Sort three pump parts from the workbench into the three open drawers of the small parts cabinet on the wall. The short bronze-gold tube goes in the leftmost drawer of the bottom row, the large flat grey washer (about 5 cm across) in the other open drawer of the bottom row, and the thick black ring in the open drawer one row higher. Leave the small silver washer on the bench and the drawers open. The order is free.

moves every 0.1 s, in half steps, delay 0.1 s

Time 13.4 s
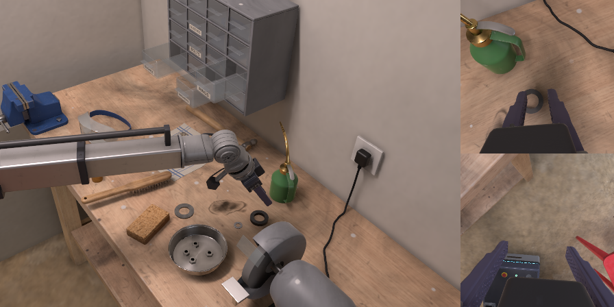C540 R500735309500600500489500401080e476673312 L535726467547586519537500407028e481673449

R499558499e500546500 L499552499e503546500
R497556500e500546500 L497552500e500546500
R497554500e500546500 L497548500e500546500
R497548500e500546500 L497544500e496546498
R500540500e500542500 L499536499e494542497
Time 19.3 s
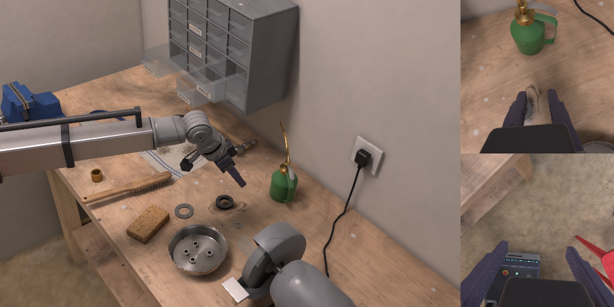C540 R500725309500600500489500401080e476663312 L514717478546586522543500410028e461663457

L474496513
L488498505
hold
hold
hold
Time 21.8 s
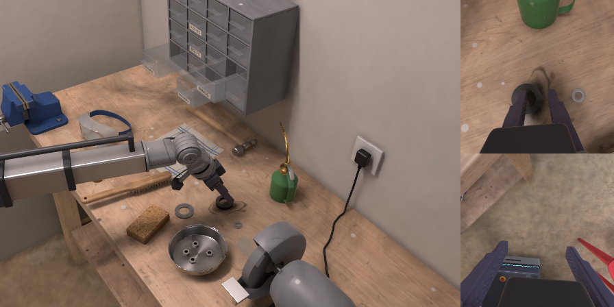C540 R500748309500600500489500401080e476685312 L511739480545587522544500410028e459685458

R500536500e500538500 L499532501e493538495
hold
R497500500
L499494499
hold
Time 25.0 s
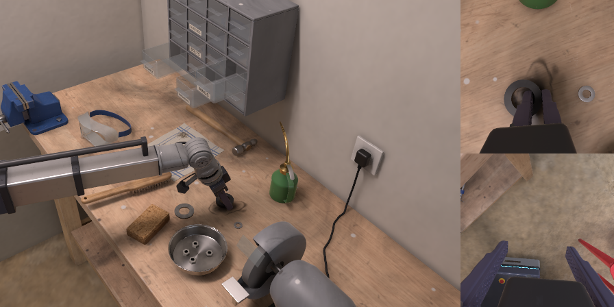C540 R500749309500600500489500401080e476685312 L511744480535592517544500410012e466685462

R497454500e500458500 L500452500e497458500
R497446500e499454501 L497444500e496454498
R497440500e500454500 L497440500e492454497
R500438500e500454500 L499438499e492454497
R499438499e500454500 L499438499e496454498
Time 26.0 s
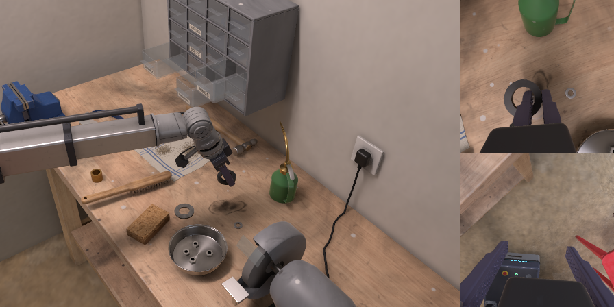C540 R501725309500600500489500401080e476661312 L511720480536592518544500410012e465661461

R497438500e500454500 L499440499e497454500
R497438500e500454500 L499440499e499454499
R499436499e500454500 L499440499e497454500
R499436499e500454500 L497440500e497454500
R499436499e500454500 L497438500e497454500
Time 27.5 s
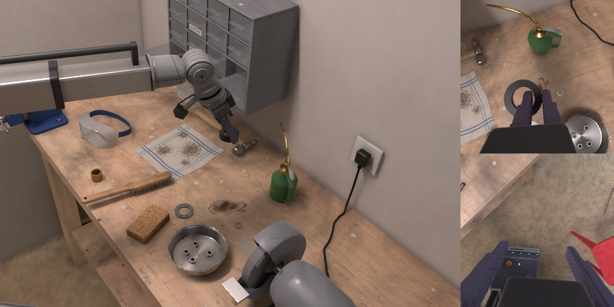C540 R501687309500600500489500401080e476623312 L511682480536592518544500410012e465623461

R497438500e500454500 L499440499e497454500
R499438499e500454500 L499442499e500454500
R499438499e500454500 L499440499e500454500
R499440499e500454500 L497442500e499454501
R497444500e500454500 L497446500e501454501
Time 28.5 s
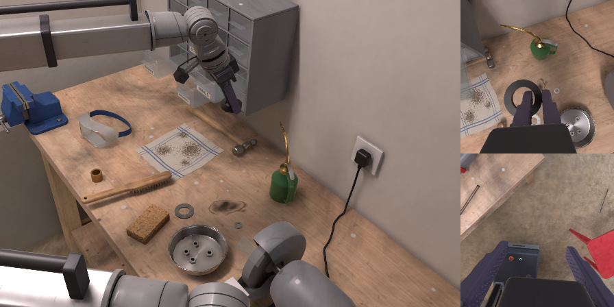C540 R501666309500600500489500401080e476603312 L511661480534592517544500410012e466603462

hold
hold
L485490495503498492500
L469482496506496486500
L454478527509492483500
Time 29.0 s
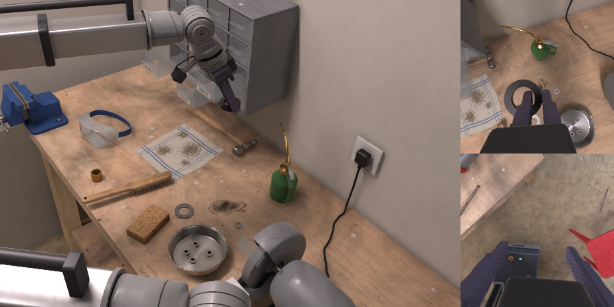C540 R501666309500600500489500401080e476603312 L508660480538590519545500411012e460603460

L451478565509488483500
L460484592506486489500
R499498501 L469492602503484494500
L483496606501484499500
L490496604501484499500
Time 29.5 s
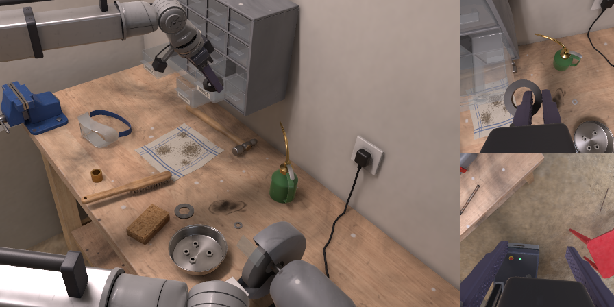C540 R500666309500600500489500401080e476603312 L500657502543586528556499417012e450603474

L503496603501486501500
L513498597501490501500
L523498574500494500500
L522496545
L515496519501498499500
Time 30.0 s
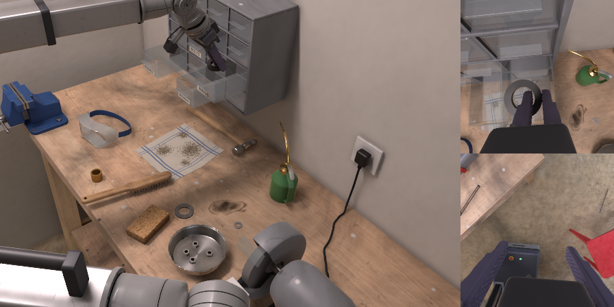C540 R501666310500600500489500401080e476603312 L504657523540586531562500422012e457603491

hold
hold
hold
hold
R499502499 L499502499
R499516499e500518500 L499514499e500518500
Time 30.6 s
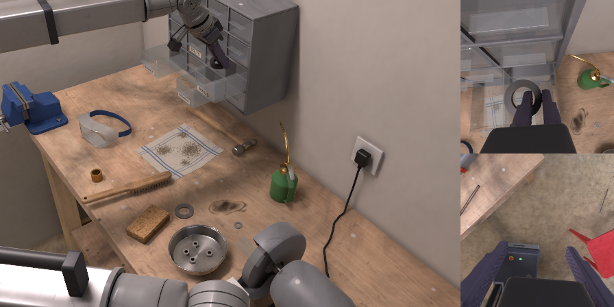C540 R501666309500600500489500401080e476603312 L504657524540586532563500422012e457603491

R499534499e500534500 L499532499e501534501
R499548499e500546500 L499548499e503546503
R499554499e500548500 L499554499e504548504
R499552499e500546500 L497552500e503546503
R497544500e500546500 L497542500e499546499
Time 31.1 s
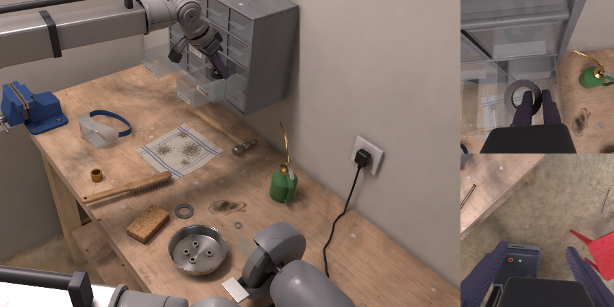C540 R501676309500600500489500401080e476614312 L504667524539586531562500422012e458614492

R497528500e500530500 L497526500501500499500e497530497
L497508497
hold
hold
hold
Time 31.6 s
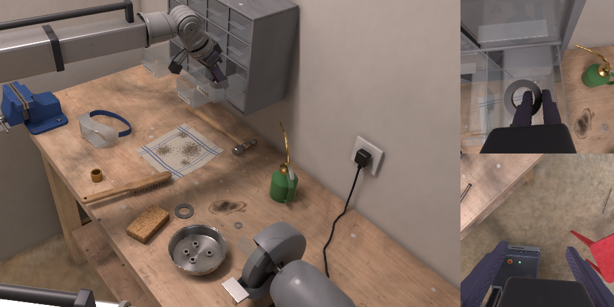C540 R501681310500600500489500401080e476618312 L504672524540586532562500422012e458618491

hold
L500504500496500504500
L500510500493500510500
L500514500490500512500
R499498499 L497514500490500512500
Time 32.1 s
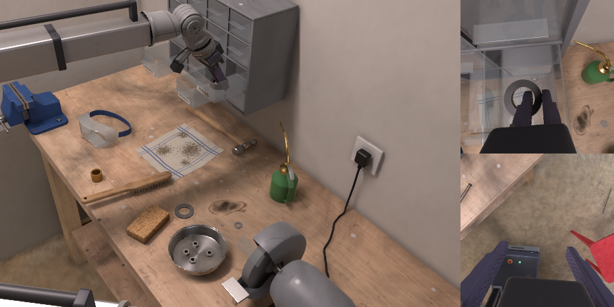C540 R501681310500600500489500401080e476618312 L505674524535589528562500422012e461618494

L497510500491500511500
L499504499495500507510
L499500499497500503508
hold
L497496500500500500500
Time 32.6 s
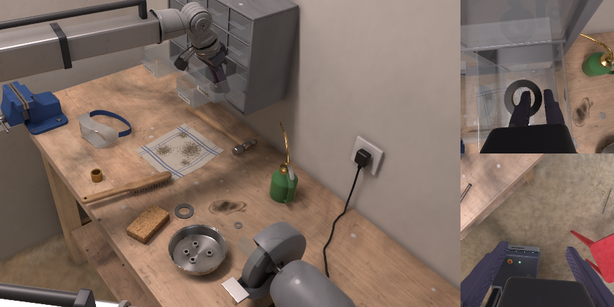C540 R501681309500600500489500401080e476618312 L505676524530592524562500422022e464618497

hold
L497492497504500496500
L497488497506500492500
L497484497509500489500
L497480500510500488500
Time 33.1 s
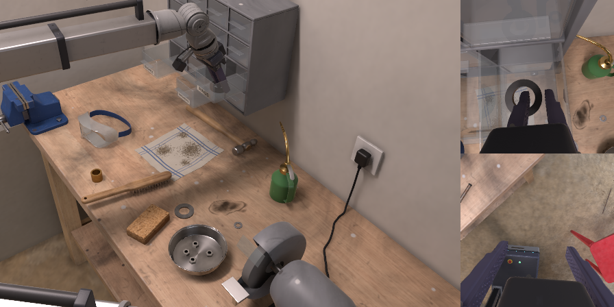C540 R501681309500600500489500401080e476618312 L504675524534590527562500422020e461618494

L499482499510500488500
L499484499507500490500
hold
hold
hold
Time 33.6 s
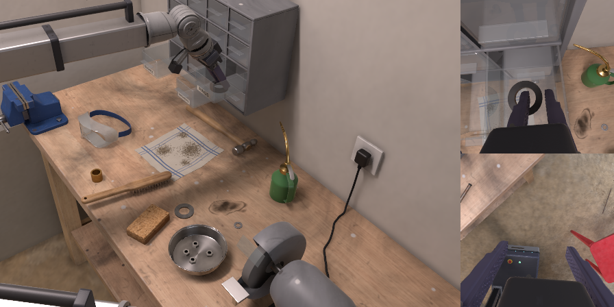C540 R501681310500600500489500401080e476618312 L504672524540586532562500422020e458618492

R499494499 L499492499
R499480499e500482500 L497478497e499482499
R499462499e500466500 L497460497e499466499
R497448497e500454500 L497446500e497454497
R496444498e500452500 L497442500e497452497
R497446500e500452500 L499446499e499452499
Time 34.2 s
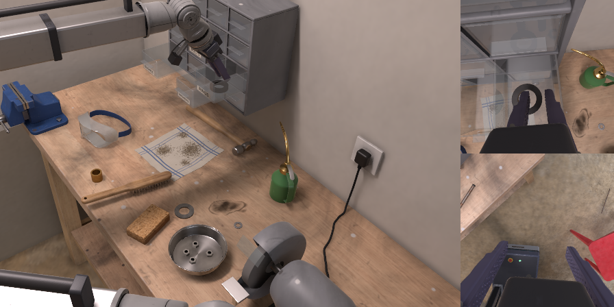C540 R500672309500600500489500401080e476610312 L504663524540586532562500422020e457610491

R499458499e500460500 L499458499e503460500
R499476499e501478499 Le503478500
Re500494500
L499498499
hold
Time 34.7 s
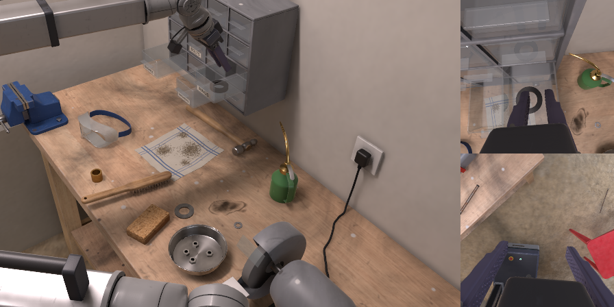C540 R500667309500600500489500401080e476604312 L504659524540586532562500422020e458604491

hold
R499498499
L493498490500502500511
L483498472500504500500
L469496449500506500500
L456496429500508500500
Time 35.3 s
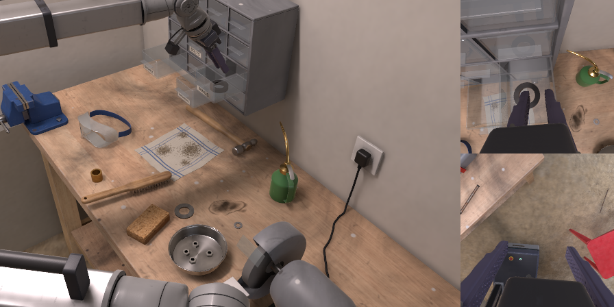C540 R501667309500600500489500401080e476604312 L501659519541586531560500420025e454604487

L451498417500510500500
L447498413499512501500
L448500412499512501500
L447500413500512503500
L448502415500512503500
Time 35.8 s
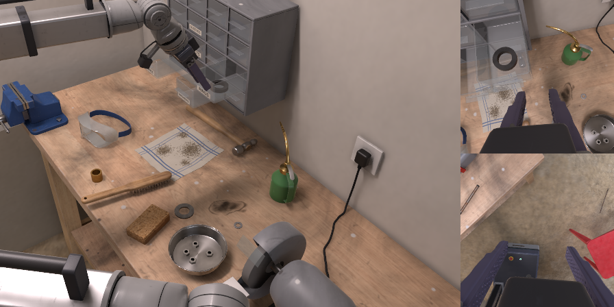C540 R500667309500600500489500401080e476604312 L489659498542587526552500415031e439604470

L448502412497512503500
L452502422497512503500
L465502442
L479500465499504501500
hold
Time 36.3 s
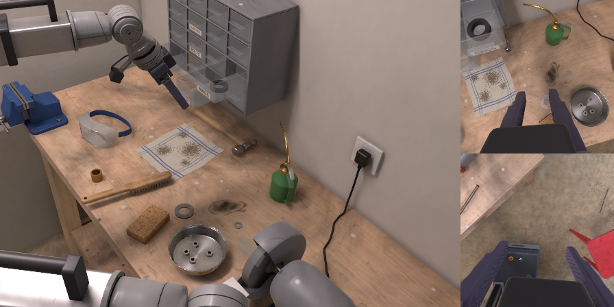C540 R500667309500600500489500401080e476604312 L478659481543588522545500411031e429604457

hold
hold
L497498500
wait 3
L497500500
R499504499e500506500 L497504500e500506500
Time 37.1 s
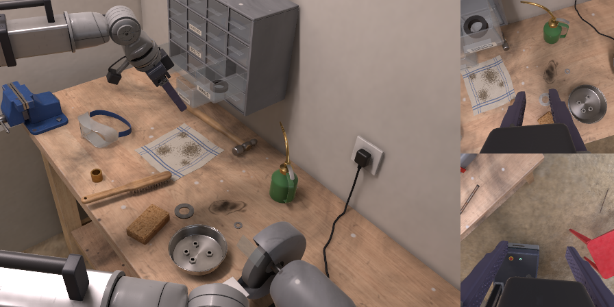C540 R500667309500600500489500401080e476604312 L478660480542588521545500411031e428604457

R499512499e500514500 L497512500e500514500
R499522499e500524500 L499522499e500524500
R499528501e500530500 L499528499e500530500
R499536501e500538500 L499536499e500538500
R500542500e500542500 L499542499e501542501
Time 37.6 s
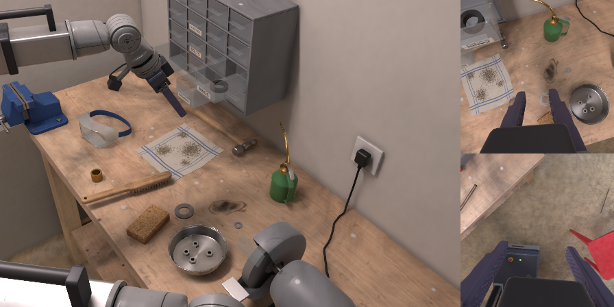C540 R500673309500600500489500401080e476611312 L478666480542588521545500411031e428611457

R499550499e500546500 L500550500e506546503
R499556499e500546500 L500556500e507546505
R499558499e500546500 L497556500e507546505
R499558499e500546500 L497556500e504546502
R497558500e500546500 L499554499e503546500
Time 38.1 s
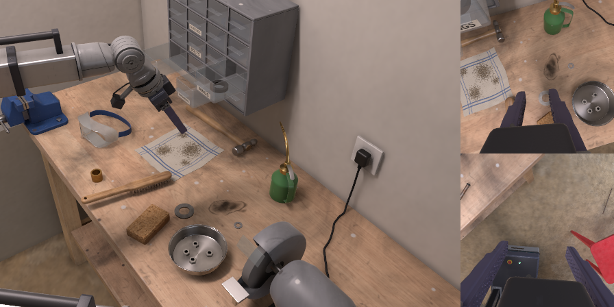C540 R501686309500600500489500401080e476623312 L478679480541589521545500411031e429623458

R497556500e500546500 L499552499e503546500
R500560500e500546500 L499556499e501546501
R500558500e500546500 L499554499e501546501
R499558499e500546500 L500554500e501546501
R497558500e500546500 L499554499e501546501
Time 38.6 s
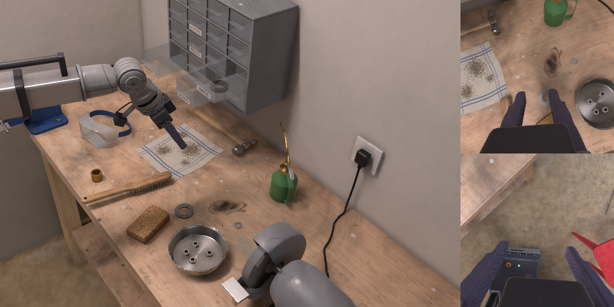C540 R501698309500600500489500401080e476635312 L478691480541589520545500411031e429635458

R499560499e500546500 L497554500e501546501
R499560499e500546500 L497554500e501546501
R499558499e500546500 L500552500e500546500
R499558499e500546500 L500552500e501546501
R500558500e500546500 L499554499e501546501
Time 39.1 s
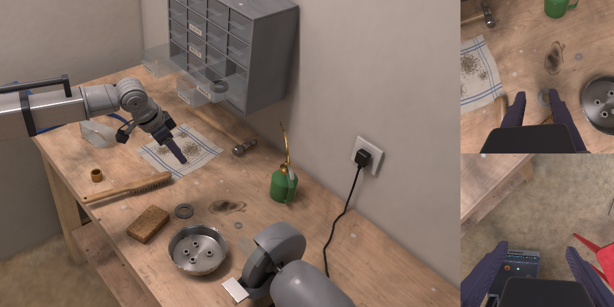C540 R500711309500600500489500401080e476648312 L478704480541589521545500411031e429648458

R500558500e500546500 L499554499e501546501
R499556501e500546500 L499554499e503546500
R497556500e500546500 L499552499e501546501
R497556500e500546500 L497552500e500546500
R499558499e500546500 L499554499e501546501
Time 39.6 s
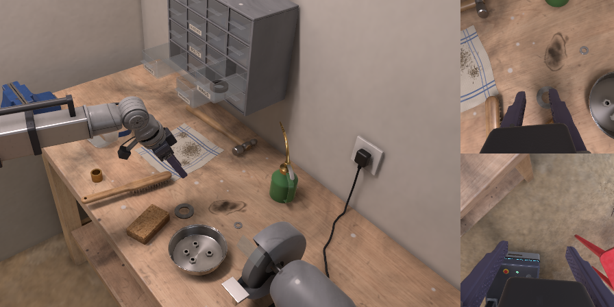C540 R500723309500600500489500401080e476660312 L478716480541589521545500411031e429660458

R499556499e500546500 L500554500e501546501
R499556499e500546500 L500552500e501546501
R500558500e500546500 L497554500e501546501
R500556500e500546500 L497552500e501546501
R500556500e500546500 L499552499e501546501
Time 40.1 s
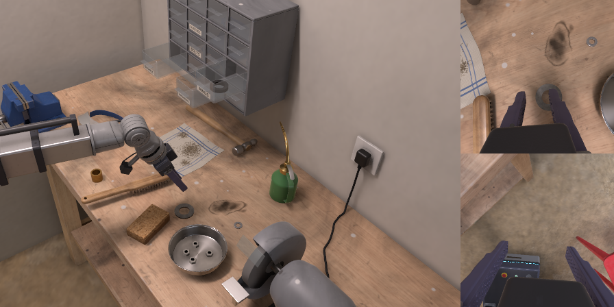C540 R501736309500600500489500401080e476673312 L478729480541589521545500411031e429673458

R499558499e500546500 L500552500e503546500
R499558499e500546500 L499554499e503546500
R499554499e500546500 L499550499e500546500
R497548500e500546500 L499544499e496546498
R497538500e500540500 L500534500e496540498
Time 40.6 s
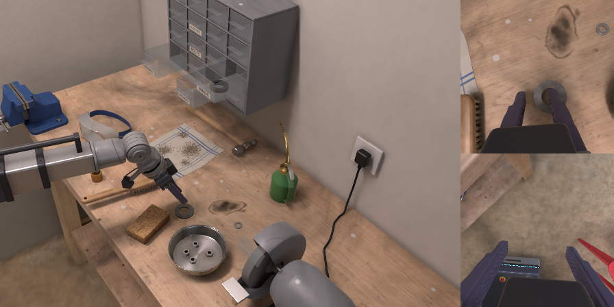C540 R500748309500600500489500401080e476685312 L478741480542588521545500411031e429685457

R500526500e500528500 L499524499e497528500
R500514500e501516501 L499512499e500516500
L499504499
L499500501
hold
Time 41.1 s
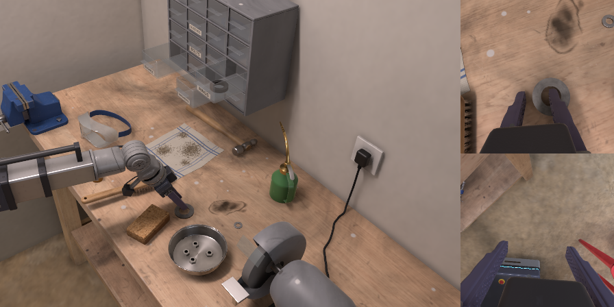C540 R500752309500600500489500401080e476690312 L478745480542588521545500411031e428690457

hold
hold
L500504500498502504500
L500508500495502510500
L503512500494500511500
L501510499494500511500
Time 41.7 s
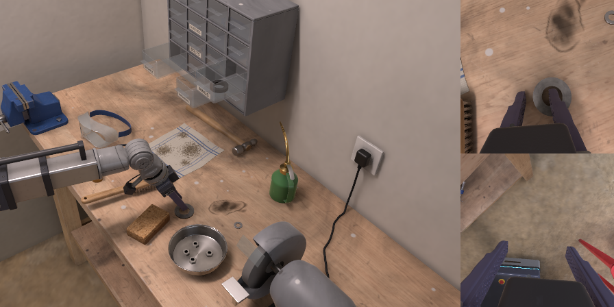C540 R500752309500600500489500401080e476690312 L478747481538591519545500411031e431690459

L500508500495500510500
L500504500
L500500500500500503500
hold
hold
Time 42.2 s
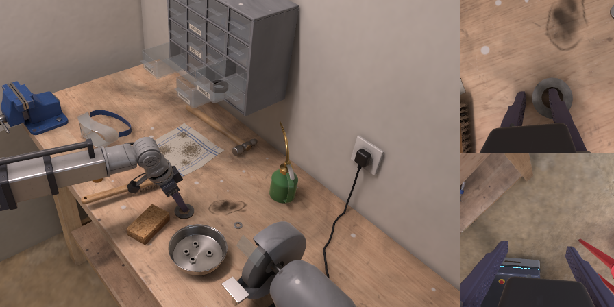C540 R500752309500600500489500401080e476690312 L479748481533593517545500411031e435690460

L499500499500500500469
hold
hold
hold
hold
hold
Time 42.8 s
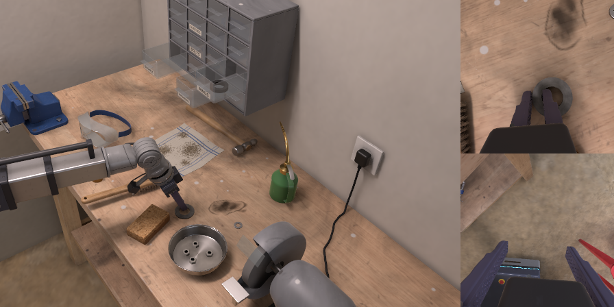C540 R500752309500600500489500401080e476690312 L479748480533593517545500410014e435690460

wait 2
R500496500 L499498501
R500490500e500492500 L499492501e501492501
R500480500e500482500 L499482501e501482501
R499470499e500472500 L499470499e501472501
R499462499e500464500 L499462499e501464501
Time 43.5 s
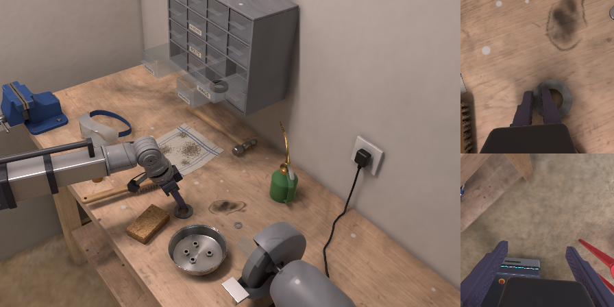C540 R501750309500600500489500401080e476687312 L478746481533593517545500411011e435687460

R499454499e500458500 L499454499e499458501
R499446499e500454500 L500446500e497454500
R499438499e500454500 L500438500e493454498
R499436501e500454500 L499436499e492454497
R499436501e500454500 L499438499e494454497
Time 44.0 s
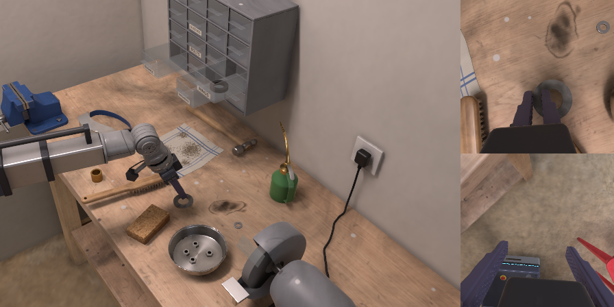C540 R500739309500600500489500401080e476675312 L479734481534592517545500411011e434675460

R500438500e500454500 L499442499e500454500
R499438499e500454500 L500442500e501454501
R499436499e500454500 L499440499e499454501
R499436499e500454500 L497440500e497454500
R499438499e500454500 L497440500e497454500
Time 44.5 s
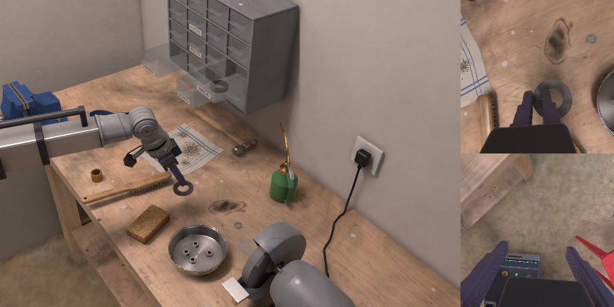C540 R500726309500600500489500401080e476662312 L479721480535592518545500411011e434662460

R499438499e500454500 L500440500e499454501
R497436500e500454500 L500440500e500454500
R499436501e500454500 L499440499e500454500
R500438500e500454500 L499440499e497454500
R500438500e500454500 L499440499e499454501
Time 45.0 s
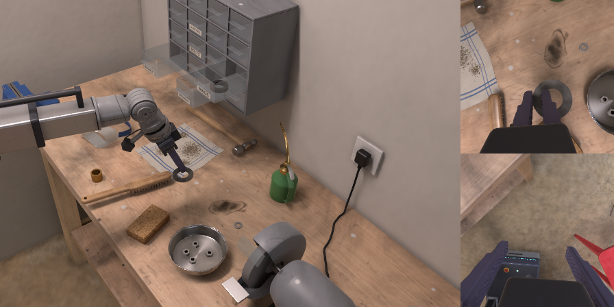C540 R500714309500600500489500401080e476650312 L479709481535592518545500411011e434650460

R499438499e500454500 L499442499e500454500
R497436500e500454500 L499440499e499454501
R499438499e500454500 L499442499e499454501
R499438499e500454500 L497442500e499454501
R499438499e500454500 L497442500e499454501
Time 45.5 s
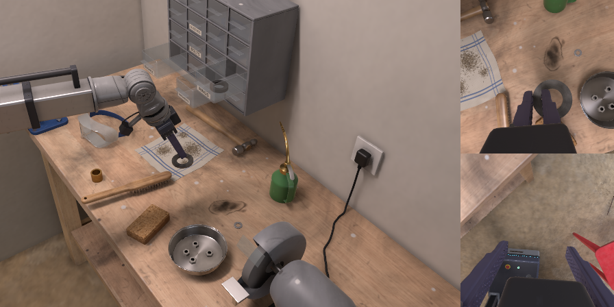C540 R501701309500600500489500401080e476637312 L479696480535592518545500411011e434637460

R497438500e500454500 L499442499e499454501
R499438499e500454500 L499440499e500454500
R499440499e500454500 L500442500e500454500
R500440500e500454500 L500444500e501454501
R499446501e500454500 L499450499e504454504
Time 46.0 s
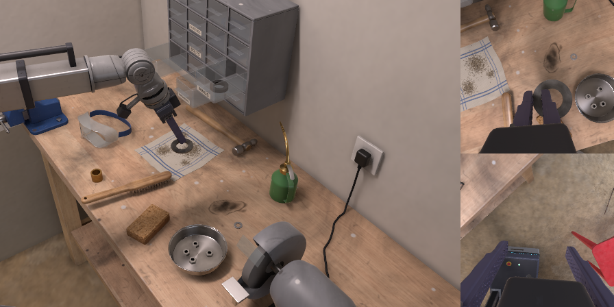C540 R500689309500600500489500401080e476625312 L479684481534592518545500411011e434625460

R499456501e500458500 L497460500e504458504
R499470499e500472500 L497472500499500501500e503472503
R499484499e500486500 L499484499e501486501
hold
hold
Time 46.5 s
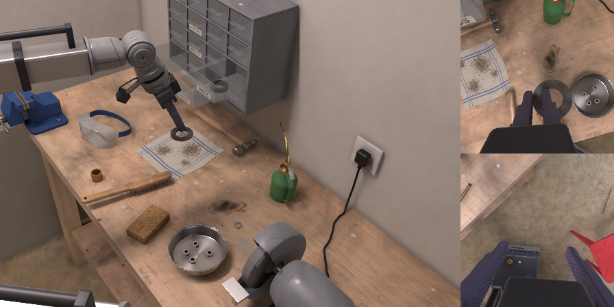C540 R501681309500600500489500401080e476618312 L478677481533593517545500411011e435618460

hold
L481498518500496500500
L460498537500494500500
L441498563500490500500
L433496581500486500500
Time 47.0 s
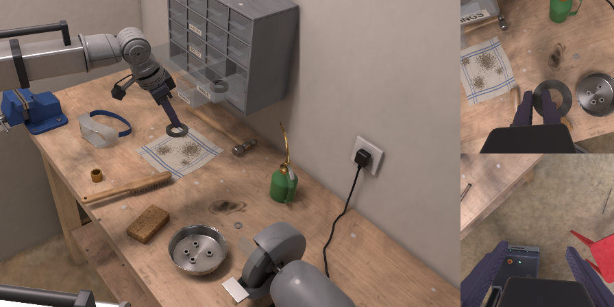C540 R501681309500600500489500401080e476618312 L472677487532593518548500412011e429618465

L440498597500484500500
L452498604500486500500
L475498611501488501500
L496498610503488500500
L519496608501490499500
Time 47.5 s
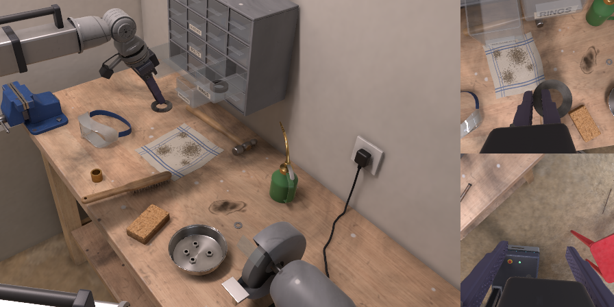C540 R500681309500600500489500401080e476618312 L462677512530593521557500418011e423618482

L536496606500492500500
R499498499 L551498600500494500500
L563498592
L572496583
L575496578501498499500
